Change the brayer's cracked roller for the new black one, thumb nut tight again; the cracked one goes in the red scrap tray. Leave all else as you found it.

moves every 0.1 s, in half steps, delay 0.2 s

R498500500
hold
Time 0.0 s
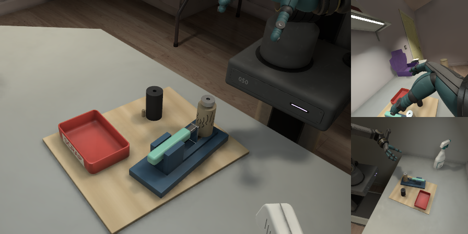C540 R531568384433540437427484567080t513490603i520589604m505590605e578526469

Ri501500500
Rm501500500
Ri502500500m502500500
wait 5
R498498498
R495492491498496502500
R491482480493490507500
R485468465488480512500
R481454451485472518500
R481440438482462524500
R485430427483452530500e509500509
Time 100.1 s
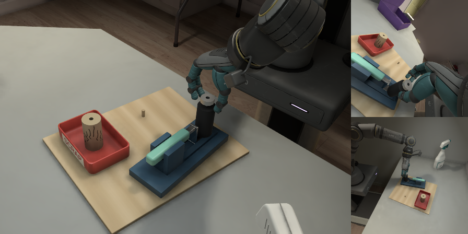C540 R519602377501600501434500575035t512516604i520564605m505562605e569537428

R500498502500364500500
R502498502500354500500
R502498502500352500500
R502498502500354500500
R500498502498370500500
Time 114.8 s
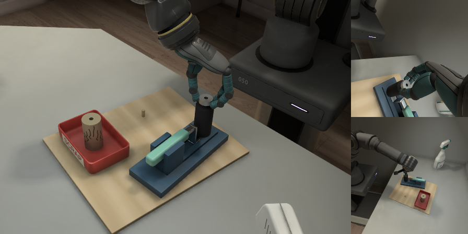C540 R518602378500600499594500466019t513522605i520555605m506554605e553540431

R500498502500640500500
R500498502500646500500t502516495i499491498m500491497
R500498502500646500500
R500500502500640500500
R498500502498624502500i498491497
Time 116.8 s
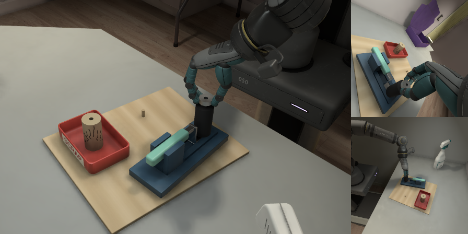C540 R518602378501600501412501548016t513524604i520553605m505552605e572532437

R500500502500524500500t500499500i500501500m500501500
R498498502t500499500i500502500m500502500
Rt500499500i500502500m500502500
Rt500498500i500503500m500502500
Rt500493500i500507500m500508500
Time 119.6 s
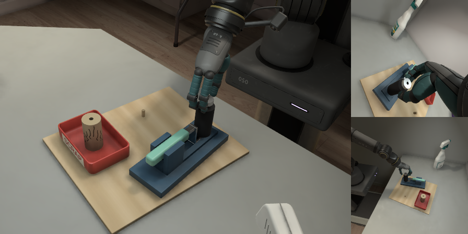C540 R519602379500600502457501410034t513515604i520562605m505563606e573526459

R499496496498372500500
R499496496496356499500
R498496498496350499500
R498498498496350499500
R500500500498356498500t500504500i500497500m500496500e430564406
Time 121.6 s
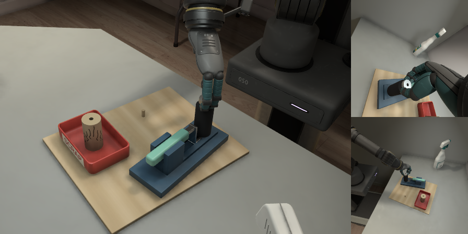C540 R518603378499600502496502400016t513525604i520553605m505554605e569527452

R498498498498586502500
R498498498498584502500
R498498498500584502500
R496498497500588502500
R494498497500606502500t501512496m500493497
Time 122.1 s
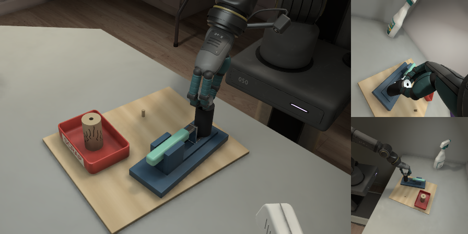C540 R519602378500600501436501423016t513525604i520554605m505554605e574526460

R494498497500626502500t500510496i499494498
R494498497499642504500t500509497i499495498m500494497
R496498499499648504500t501511497
R496498499499650504500t502514496i499495499m499494498e492538381
R498498500500646502500t502516495i499494498m499493497
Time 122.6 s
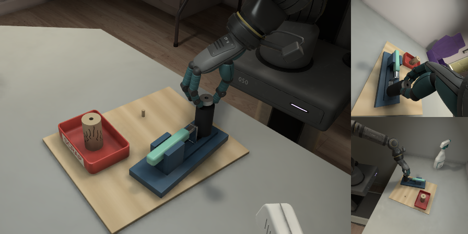C540 R518602378501600502400501492017t513524604i520553605m506554605e574527451

R500500500500628502500
R500500500500602502500t502513497i499495499m500494498
R500500500500564500500t500504499i500498499m500498499
Rt500499500i500501500m500501500
Rt500498500i500501500m500501500
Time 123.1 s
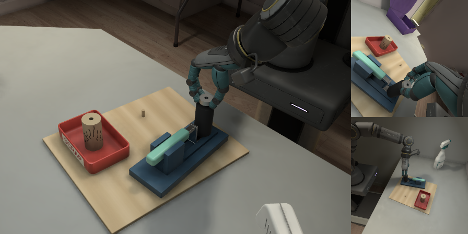C540 R518602378501600501434500575017t513524604i520553605m505554605e571537428

Rt500498500i500502500m500502500
Rt500498500i500502500m500502500
R498498502500500500500t500495500i500506500m500506500
Rt500494500i500507500m500506500
Rt500496500
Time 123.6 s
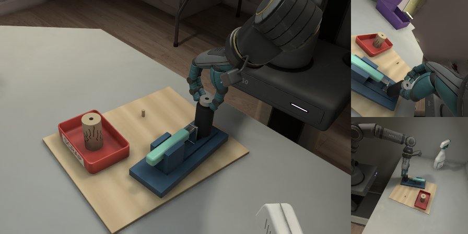C540 R518602378501600501438500578023t512521604i520556605m505557605e570538427

hold
hold
hold
R500500500500478500500
R500500500500450500500
R500500502500412500500
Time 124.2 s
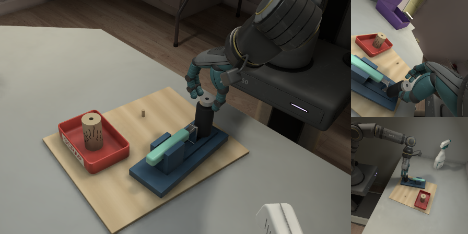C540 R518602378501600501437500578033t512516604i520562605m505562605e570538427

R498500502500382500500
R500500502500362500500
R502498500500354500500
R502498500500352500500
R502500500500354500500
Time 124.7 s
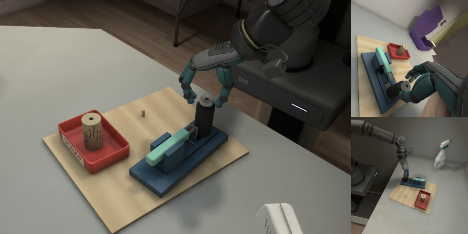C540 R518602378501600501402500521033t512516604i520562605m505562605e573530440

R502500500498372500500
R500498500498390502500
R498496500498406502500
R496498501498412502500
R494498501498414502500
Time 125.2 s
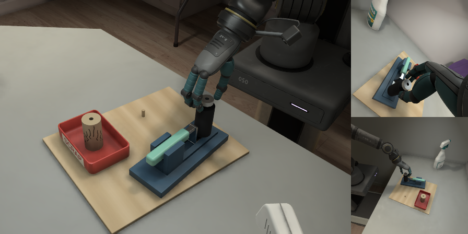C540 R519603378500600502428501431033t512516604i520562605m505562605e574526459

R494498499498414502500
R496498497500410502500
R498496498498394500500
R498496498498374500500
R499496496496360499500
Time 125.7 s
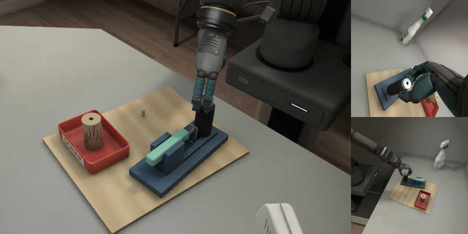C540 R518603379499600502481502402033t512516604i520562605m505562605e572526456

R499498496496352499500
R500498498496350499500
R500500500498352498500t501503500i500499500m500498500e430564406
R500500502498372498500t501505500i500493500m500492500
R500500502501400496500i500490500m500495500
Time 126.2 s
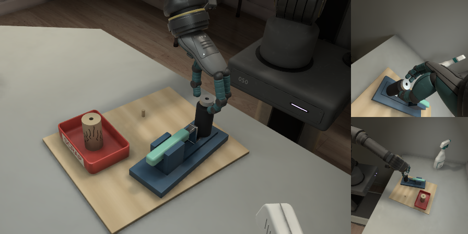C540 R518602378498600500565501424033t512516604i520562605m505562605e562532441

R500500502500438498500t500504500i500496500m500495500
R500500502500472498500t500503500i500496500m500496500
R500500502500512500500t500503500i500501500
R500500502500546500500t500503500
R500500502500586500500t500502500i500498500
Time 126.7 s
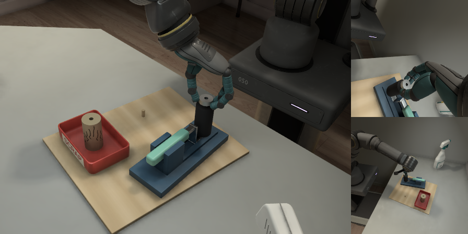C540 R518602378500600499594500467020t513522604i520555605m505554605e554541430

R500500500500616500500t501508498i499495499m500496498
R500498502500636500500t501508498m500495498
R500498502500644500500t502510498i499495499m500495498
R500498502498646500500t502511497i500494498m500495498
R500500502500644500500t502513496i499493498m500494498
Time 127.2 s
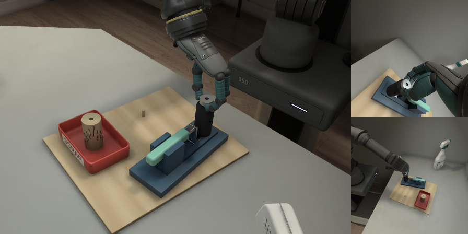C540 R518603378498600500546501411017t512524604i520555605m505553605e564531443

R500500502498628500500t502515495i499492497m500493497
R498498500498608502500
R498498498498594502500t502514496
R499498496498586502500i499491498m499493497
R499498496498586502500
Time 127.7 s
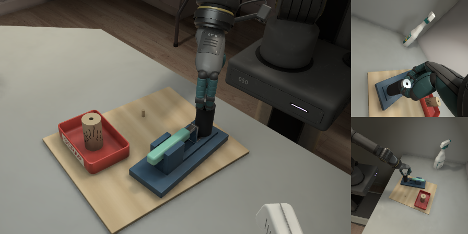C540 R518603379499600502468501405016t512525604i520555605m506553605e572526457

R499498496498586502500
R496498497498588502500
R494498497498604502500
R494498497500624502500
R494498497499640504500
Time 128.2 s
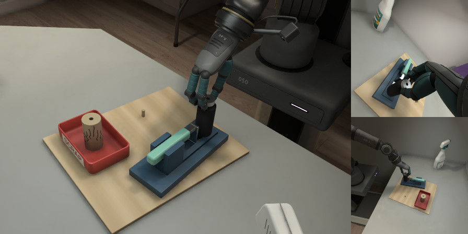C540 R519603378501600502416501445016t512525604i520554605m505552604e574526458

R494498499499648504500e497526392
R496498499499650504500t504515495m500494498
R498498500500648502500
R500500500502630502500
R500500500502604500500t502512496i499493498m500495498
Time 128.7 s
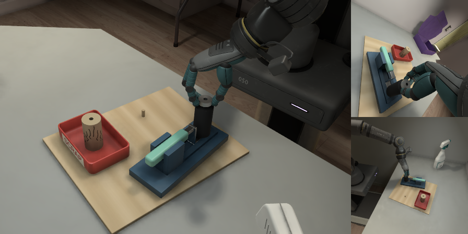C540 R518603378501600501405501531016t512525604i520554605m505552605e573529443

R500500502502568500500t501504499i499497499m500498499
Rt499500500i500501500m500501500
Rt500499500
Rt500499500i500502500m500502500
Rt500498500i500502500m500502500
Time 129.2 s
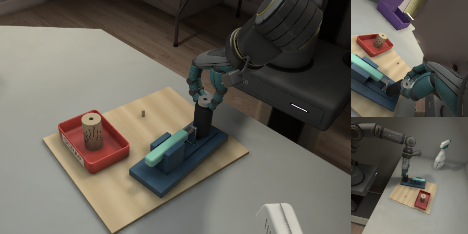C540 R518603378501600501437500578018t512523604i520555605m505553605e571538427

Rt500495500i500505500m500506500
Rt500493500i500506500m500508500
hold
Rt500497500
hold
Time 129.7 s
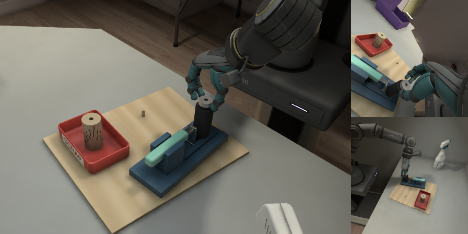C540 R518603378501600501438499578030t512518604i520561605m505560605e571538427

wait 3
R500500500500478500500
R498500500500450500500
R498498500500412500500
R498498500498382500500
R500498500500364500500
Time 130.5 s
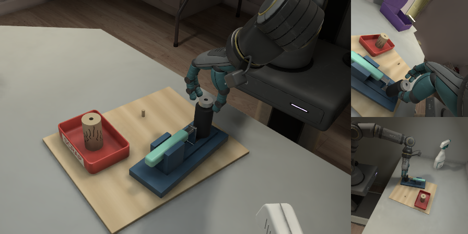C540 R518603378501600501430499572034t512516604i520563605m505563605e572536429

R502498500500354500500
R502498500500352500500
R502500500500354500500
R502498500500370500500
R500498500498390500500
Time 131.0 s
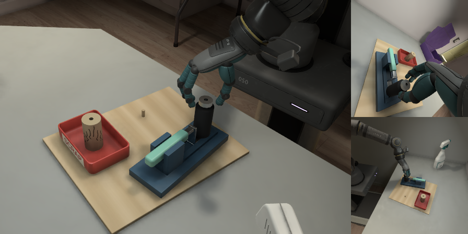C540 R518603378500600502400501490034t512516604i520563605m505563605e574527449

R496496499498406502500
R494498501498414502500
R494498499498414502500
R496498499498414502500
R496496497498410500500
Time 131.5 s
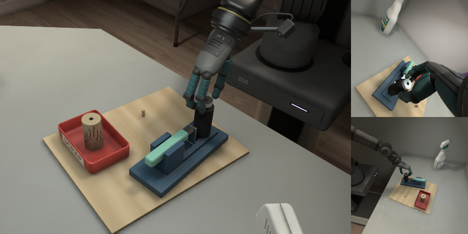C540 R519603378500600502436501423034t512516604i520563605m505563605e574526459

R498496498498394500500
R499496496498374500500
R499496494496358499500
R499496496496352499500
R498498498496350499500
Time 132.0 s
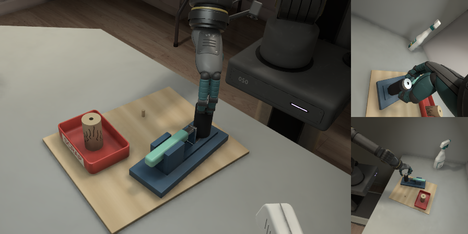C540 R518603378499600502498502400034t512516604i520563605m505563605e570527452

R500500500498354498500t500503500i500497500m500498500
R500500502498372498500t500508500i500494500m500492500e439562422
R500500502500400498500t500510500m500490500
R500500502500436498500t500504500i500494500m500495500
R500500502500472498500t500503500i500495500m500496500
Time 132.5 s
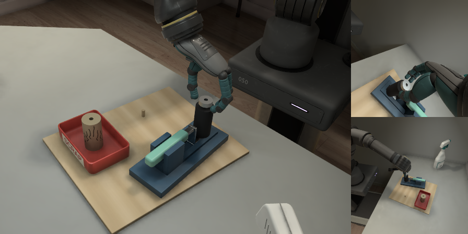C540 R518602377499600499583501445029t512518604i520560605m505560605e557537434

R500500502500512498500i499498499m500499499
R500500500500546500500t501510497i499496498m500496498
R500500500500586500500t502516495i499494498m500493497
R500498500500616500500t501511497i499496499m500495498
R500498500500636500500
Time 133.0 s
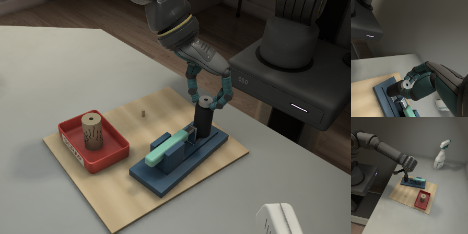C540 R518602377500600499592500461018t512523604i520554605m505554605e554540431

R500498502500646500500t501511497i499496499m500494498
R500498502498646500500t501513496i499495498m499493497
R499500504500644500500t501514495i499494498m499492497
R500500502498626502500
R498498500498608502500t501515495i499493498m500491497
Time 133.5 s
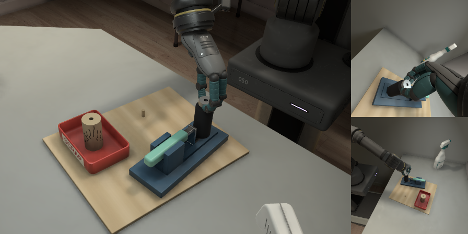C540 R518602378499600501517501401016t513525604i520554605m505554605e569528451

R498498498498594502500
R498498498498588502500
R498498498498586502500t501513496i499494499
R498498498498586502500t501515496i499493499
R498498498498588502500
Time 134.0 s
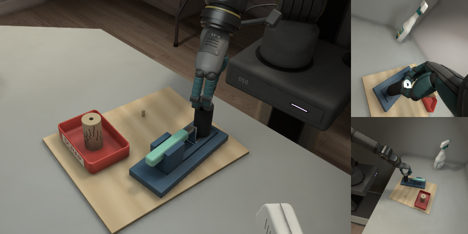C540 R518603378499600502446501416016t512525604i520554605m505554605e574526459

R496498497500604502500i499493498
R494498499500624502500t501515495
R494498499500640502500
R494498499499648504500
R496498499499650504500e499540380
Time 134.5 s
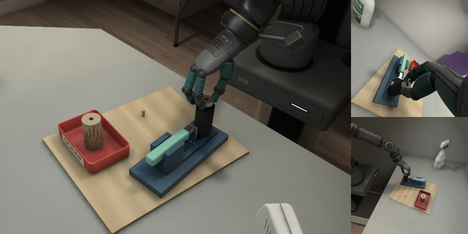C540 R519602378501600502405502470016t512525604i520553605m505554605e574527451

R498500500500648502500
R500500500500630502500
R500500500500604500500t502513496i500496498m500493497
R500500500500566500500t501505499i500498500m500497499
R500500500500534500500t500499500i500501500m500501500
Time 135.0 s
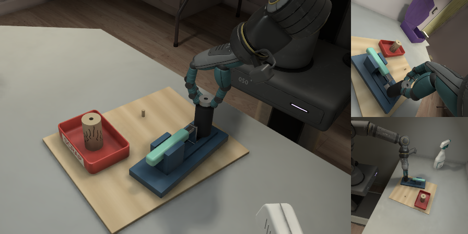C540 R518602378501600501418500557016t512525604i520553605m505554605e573534433

Rt500499500
Rt500498500i499502500m500502500
Rt500498500i500502500m500502500
Rt500495500i500506500m500505500
Rt501494500i500507500m500506500
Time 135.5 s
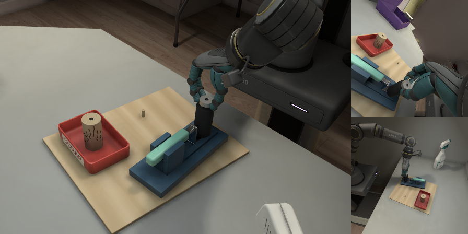C540 R518602377501600501438500578020t512522604i520554605m505556605e572538426

hold
hold
hold
Ri500501500
hold
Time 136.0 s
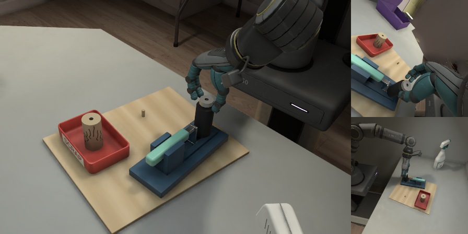C540 R518602377501600501437500578034t512516604i520563605m505562605e572538426

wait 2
R498498502500478500500
R498498502500450500500
R500498502500412500500
R500500502500384500500
R500500500500364500500
R502500502500356500500
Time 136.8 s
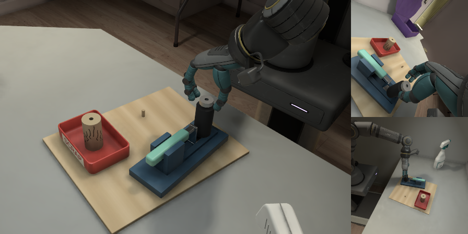C540 R518602378500600501413500549034t512516604i520563605m505562605e574533435

R502500500500352500500
R502500500500354500500
R502498500500370500500
R500498502498390502500
R498498502498406502500
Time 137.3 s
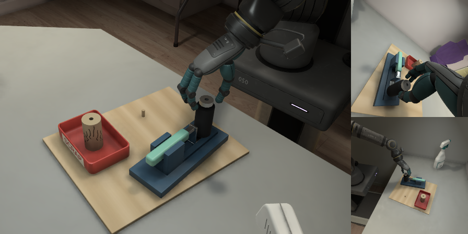C540 R519603378500600502412501453034t512516604i520563605m505562605e574526456

R496498501498412502500
R496496499500414502500
R496498499500414502500
R496498499498410500500
R498498498498394500500
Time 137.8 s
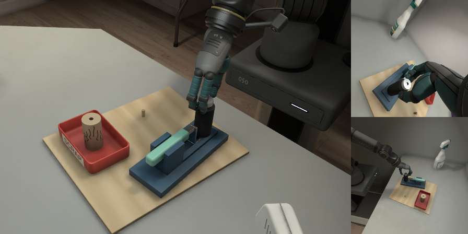C540 R519603378499600502451501413034t512516604i520563605m505562605e574526460

R499496496496374499500
R499496496496358499500
R499496496496352499500
R498498498496350499500
R500500502498354498500t500503500i500498500m500497500
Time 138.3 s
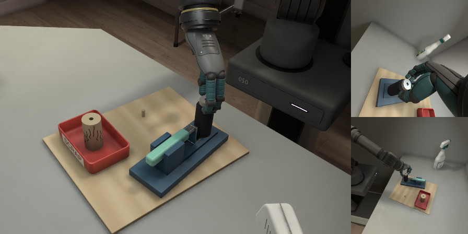C540 R518602378498600501538501407034t512516604i520563605m505562605e566530444

R499500504498372498500t500508500i500492500m500492500
R499500504501400496500t500510500i500490500m500495500e455552440
R500500502500436498500t500504500i500495500m500495500
R500500500500472498500t500503500i500496500m500496500
R500500500500512500500i500498499m500498499
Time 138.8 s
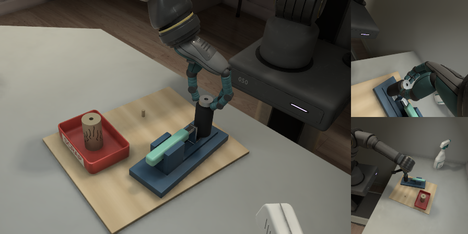C540 R518602378500600499594500465020t513523604i520555605m505556605e555540430

R500500500500546500500t501508498i499496499m500497499
R500500502500586500500t501514495i499494498m500495497
R500500502500616500500t502515495i499493498
R500500502500636500500t502514496i499491498m500493498
R500498502500646500500t502515495i499490497m500492497
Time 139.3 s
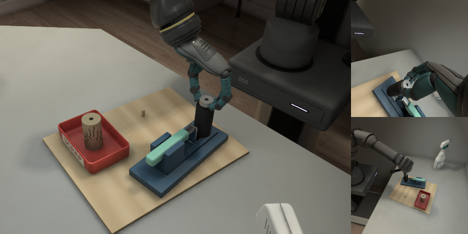C540 R518603378499600499577500436017t512525604i520555605m505555605e559535435

R500498502500648500500
R500500502500646500500
R500500502498630500500
R498500500498610502500
R498500498498594502500
